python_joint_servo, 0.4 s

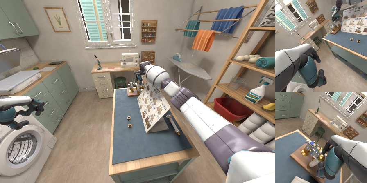R joints 76 19 -49 48 45 -62 10, 982 -191 187, -1 -2 -100, 99 16 -1, 17, tips 24 30 133, 26 82 135, 9 54 87. L joints 100 96 -85 130 83 -60 19, 483 420 344, -1 0 -100, -95 30 1, 17, tips 24 -32 133, 25 -85 135, 8 -54 93. Torso joints 561. Base. Camera 124 -18 707, 79 -15 -59, -18 -98 0
right.servo_j([1.334, 0.325, -0.856, 0.833, 0.781, -1.090, 0.176])
right.gripper.move(0.017)
right.move_thumb(0.024, 0.030, 0.133)
right.move_index(0.026, 0.082, 0.135)
right.move_middle(0.009, 0.054, 0.087)
left.servo_j([1.745, 1.678, -1.486, 2.263, 1.450, -1.041, 0.323])
left.gripper.move(0.017)
left.move_thumb(0.024, -0.032, 0.133)
left.move_index(0.025, -0.085, 0.135)
left.move_middle(0.008, -0.054, 0.093)
torso.move(0.561)
base.move(0.000, 0.000, 0.000)

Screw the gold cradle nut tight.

right.servo_j([1.357, 0.304, -0.796, 0.714, 0.999, -1.067, -0.261])
right.gripper.move(0.005)
right.move_thumb(0.025, 0.042, 0.130)
right.move_index(0.027, 0.072, 0.132)
right.move_middle(0.009, 0.054, 0.090)
left.servo_j([1.746, 1.677, -1.485, 2.264, 1.449, -1.043, 0.324])
left.move_thumb(0.024, -0.033, 0.133)
left.move_middle(0.009, -0.054, 0.092)
